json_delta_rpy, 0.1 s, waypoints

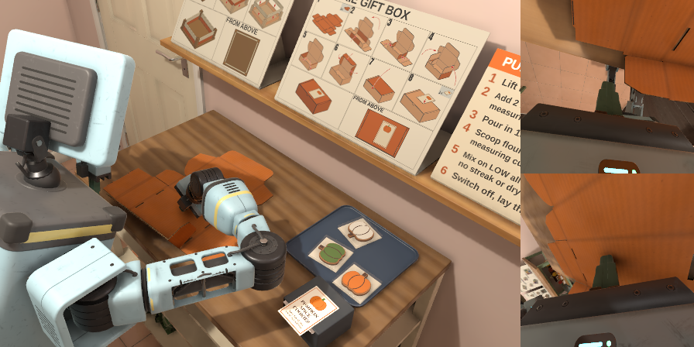R 475 -1 875, 2 59 -80, 0 -80 -59, 0. L 313 207 901, -24 -8 -97, -1 -100 8, 0. Base. Camera -115 -842 1815, 57 52 -63, 67 -74 0

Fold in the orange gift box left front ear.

{"right": {"position": {"x": 0.1, "y": 0.4, "z": -15.5}, "rotation": {"roll": -1.1, "pitch": 0.7, "yaw": 0.0}}, "left": {"position": {"x": -0.5, "y": -27.9, "z": 0.0}, "rotation": {"roll": 0.3, "pitch": 0.9, "yaw": -0.2}}, "base": {"forward": 0.3, "left": 0.4, "turn_left": 0.0}}
